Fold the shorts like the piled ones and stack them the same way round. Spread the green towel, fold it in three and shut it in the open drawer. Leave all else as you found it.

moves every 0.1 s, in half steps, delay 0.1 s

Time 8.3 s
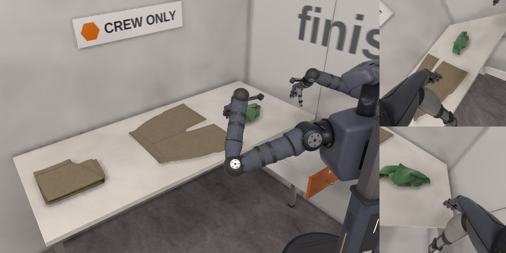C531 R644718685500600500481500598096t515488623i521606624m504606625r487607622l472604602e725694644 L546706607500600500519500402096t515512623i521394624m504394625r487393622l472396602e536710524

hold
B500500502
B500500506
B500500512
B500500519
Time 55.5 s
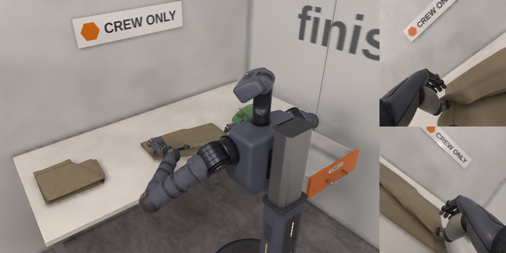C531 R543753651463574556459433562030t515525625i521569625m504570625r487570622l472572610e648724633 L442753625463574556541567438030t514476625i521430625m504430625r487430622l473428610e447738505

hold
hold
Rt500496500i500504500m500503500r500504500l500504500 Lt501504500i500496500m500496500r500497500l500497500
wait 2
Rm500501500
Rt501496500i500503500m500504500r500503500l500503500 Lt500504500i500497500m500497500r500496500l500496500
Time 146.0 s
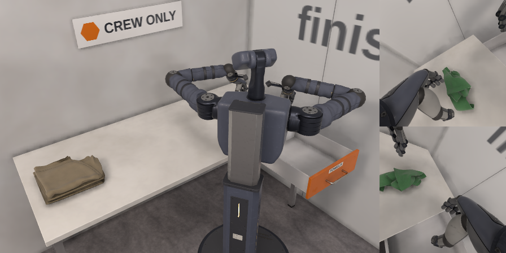C531 R617717666499600500528500596072t515503624i521590625m504591625r487591622l473589609e684676607 L562716704500600500435500424073t515497625i521409625m504409625r487409622l472407608e466671666

B524502569
R500500498 B522502563
B520501556
R502500498 B517501547
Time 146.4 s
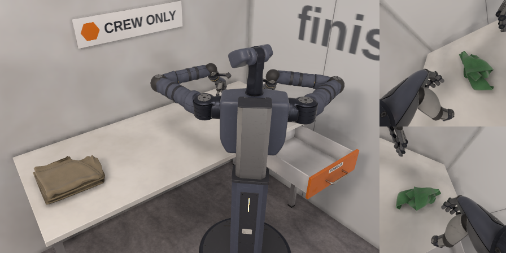C531 R596717686499600500507500600072t515503624i521590625m504591625r487591622l473589609e674676643 L533716711500600500453500412073t515497625i521409625m504409625r487409622l472407608e449671654

B514501540
L502498498 B511501532
R502498498 B507501522
L504500500 B504500512
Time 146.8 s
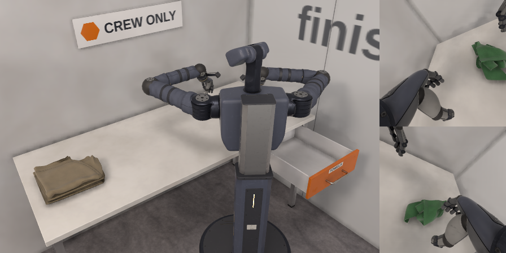C531 R582717696500600500494500600072t515503624i521590625m504591625r487591622l473589609e664676663 L517716713500600500465500406073t515497625i521409625m504409625r487409622l472407608e440671646

R504498498
hold
hold
hold
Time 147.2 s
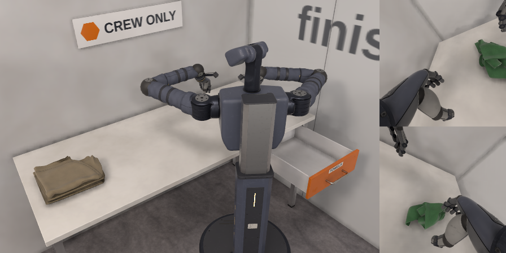C531 R580717697500600500492500600072t515503624i521590625m504591625r487591622l473589609e663676666 L514717713500600500467500406073t515497625i521409625m504409625r487409622l472407608e439671645

hold
R509500505500498500500t500501500i500499500m500499500r500499500l499503499 L514504498505508495500t501499500i500501500m500501500r501501500l500501501
R518500512500496500500r500498500l499502499 L528510497511516491500t501492500i500505500m500502500r501503500l500503501
R520500516500496500500t501506500i500496500m500498500 L532514496513518488500t500498500i500502500m500501500
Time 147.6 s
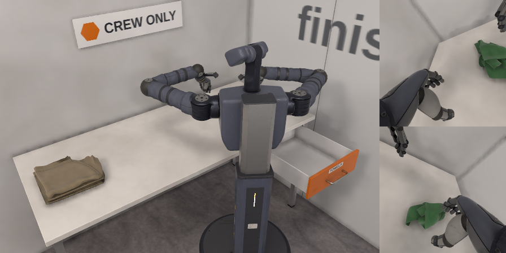C531 R581717698500600500491500600072t515503624i521590625m504590625r487591622l473589609e664677665 L515717713502600502465502406072t515497625i521410625m504409625r487409622l472407608e438672645

R518498518500496500500t500501500i500499500m500500501r500498500l500501500 L532512498514518486500t500488500i500507500m500504500r500503500l500502500
R516498518t500505500i500497500m500498500 L530514498514518486500t500501500i500501500m500503500
R519500520500496500500t500501500i500499500m499500500r500498500l500501500 L530514496513518488500t500495500i500503500m500502500r500503500l500500499
R519500522t501500500m500498500 L530514496513520488500t500503500i500499500m500502500l500501500
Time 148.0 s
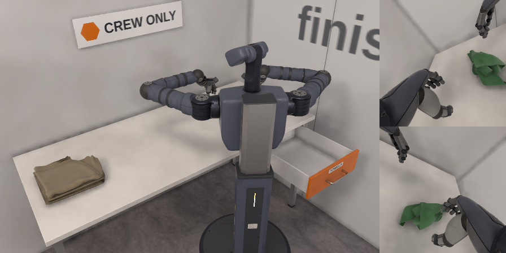C531 R585716701500600500489500599067t515507624i521588625m504589626r487589622l473589609e667677663 L523720713512599511453515413059t515488625i521416625m504413625r488413622l473414610e437676643

R519500522500496500500t501500500i500499500m500499500r500498500l500499500 L530514498514520486500t500501500i500501500m500503500r500503500l499498499
R519500524500496500500t500499500m500497500l499501500 L528516499514518486500t500497500i500503500m500502500l499497499
R517500524502496500500t499501500i500498500m500497500r500498500l499500500 L528516499513518488500t500499500m500503500r500502500l499495498
R517500524502496500500t500505500i500497500m500499500r500499500 L528516499513518488500t500493500i500504500l499498498
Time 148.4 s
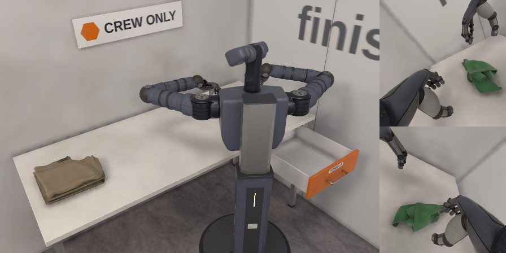C531 R589717706500600500485500599064t516508624i521586625m504587625r487587622l473587610e671678660 L530723713523595519443529423059t515489625i521416625m504415625r488416622l473417611e436680642

R517500526500496500500t500502500i500498500m500498500r500498500 L528516501512518486500t500499500i500502500m500503500r500503500l499495498
R518500528500496500500t500505500i500497500m500498500r500499500l500500499 L526518501512518486500t500494499i500504499l499501499
R518500528500496500500t499500500i500499500m500499500r500498500 L526518501515518488500t500500499i500501500m500503500r500503500
R518500530500496500500m500499500 L526518501515518488500t500496499i500502500m500501499l500504500
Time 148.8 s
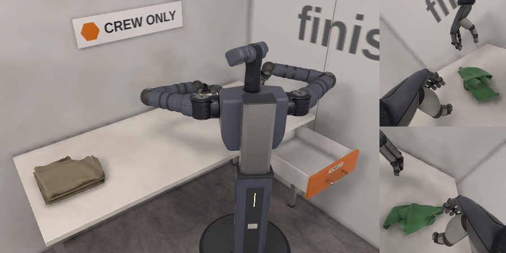C531 R593717712500600500482500598058t515511624i521584625m504585625r487585622l473585610e672678659 L537726713535591523436541435051t515485625i521420625m504418626r488418622l472414609e437684643

R520500530t500501500i500499500r500498500 L528518499513520488500t500501500m500503499r500503500l500503500e510494515
R520500530500496500500t501500500m500498500l499502499 L528518499512520486500t500497500i500502500m500501500l500503500e515478522
R518500532m500499500r500498500l499503498 L527516503512518486500t500500501i500502500m500503500r500503500e524456531
R516500532502496500500t500505500i500497500m500498500l499501498e502498500 L525518503513516488500t500496500i500503500m500501500l500502500e531444543
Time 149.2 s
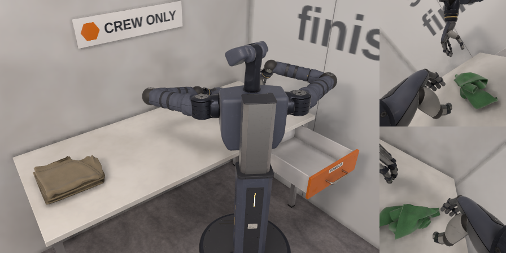C531 R597717719500600500479500598056t515512624i521582625m504583625r487583622l473583611e673678658 L543730713547584526432553450046t515483624i521422625m504421625r488421622l472419609e439683646

R518498532502496500500t500502500i500498500m500497500r500498500l499505498 L525518503513518488500t500489498i500506499m500503499r500502500l500503500e535458540
R518498534500496500500t500506500i500497500l500499498 L525518503513518488500t500498500i500501500m500500501e535482536
R518502534500496500500t500499500i500499500l500500499e498496500 L524520501511518489500t500494499i500503500m500503500r500502500l500502500e532500532
R517502536500496500500t500499500l500497500e497494504 L524516501509516489500t500505501i500499501m500502501e528510529
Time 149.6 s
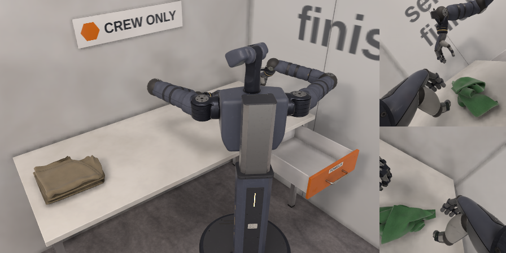C531 R601717726500600500476500597050t515515624i521580625m504581625r487581622l472585609e673679658 L549734714558577527432564465035t515475623i521427625m504423625r488424622l472422609e447675655

R517508538498496500500t500499500m500499500r500499500 L524520501505512489500t500499500i500501500m500501500r500502500l500502500e527516525
R513516543496494500500 L525522503505510489500t500504501m500502500e529520525
R514520549496494498500r500498500l500498500 L525520505505510489500t500501500i500501500m500503500r500502500l500502500
R512524553498494498500t500505500i500497500m500498500 L523522503503512490500t500497500i500502500m500501500
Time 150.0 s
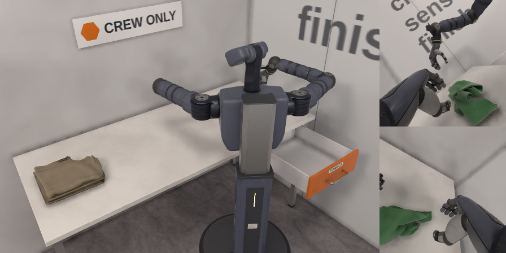C531 R604718735500600498473502596050t515515624i521579625m504579625r487580622l472582609e671679660 L555738714567570525434571475036t515477624i521427625m504425625r488426622l472424609e453678660

R511528553498494498500t500501500i500499500m500499500 L521522504503512490500t500499500m500503500r499502500l501502500
R511530555t500505500i500497500m500498500 L523522503505510489500t500494499i500503499m500502499
R510528551498496500500t500499500i500501500m500499500 L521518506503510490500t500501500i500501500m500502500
R508516531i500501500 L512512503501506494500
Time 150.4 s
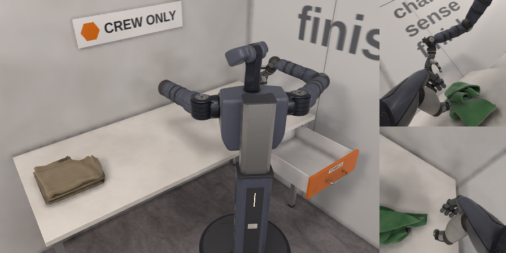C531 R607725747502600495469505595045t515517624i521577625m504578625r487579622l472581609e665682664 L560742715574564521438577483032t515476624i521429625m504428625r487428622l473426609e460683665

Ri500501500 Li500499501
hold
hold
hold
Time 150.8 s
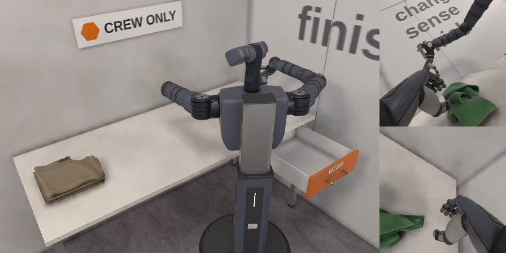C531 R608727751501600495467505594046t515516624i521578625m504577625r487579622l472581609e663683666 L562744715576562519440579485033t515477624i521429626m504429625r487428622l473426609e462685666

hold
L500500502
L500500502
hold
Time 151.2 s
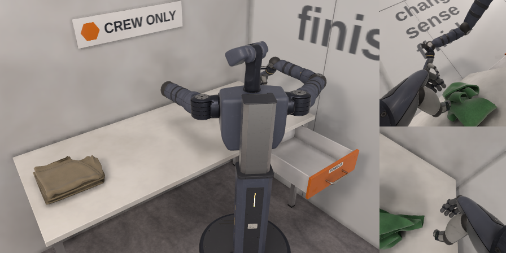C531 R608727751501600495468505594046t515516624i521578625m504577625r487579622l472581609e663683666 L562744715576562519440579485033t515477624i521429626m504429625r487428622l473426609e462685666

hold
L507502505
L513502508
L515502510
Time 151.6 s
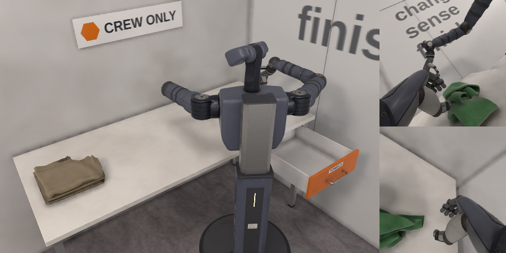C531 R608727751501600495468505594046t515516624i521578625m504577625r487579622l472581609e663683666 L563744716576562519440579485033t515477624i521429626m504429625r487428622l473426609e463686667

L515502508
L513500508
L511500509
L513500506
